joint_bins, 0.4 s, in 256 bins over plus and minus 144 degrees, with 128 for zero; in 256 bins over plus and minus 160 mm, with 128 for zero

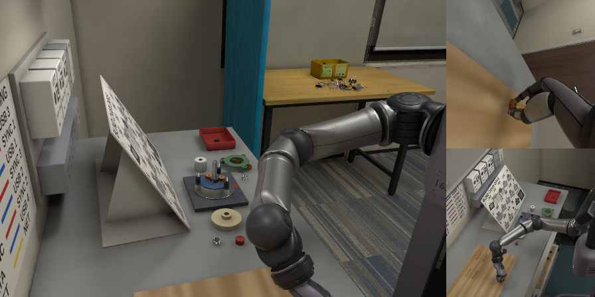R joints 76 27 102 74 -65 -69 -102, 535 46 34, 32 30 -90, -67 74 0, 6, tips 13 25 104, 13 51 106, 6 37 57, -8 34 51. Torso joints 661. Base. Camera 872 263 546, -51 -74 -43, -83 56 4

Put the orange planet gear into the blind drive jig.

128 128 129 128 127 127 129 0 128 128 128 128 128 128 128 128 128 128 128 128 129 128 128 128
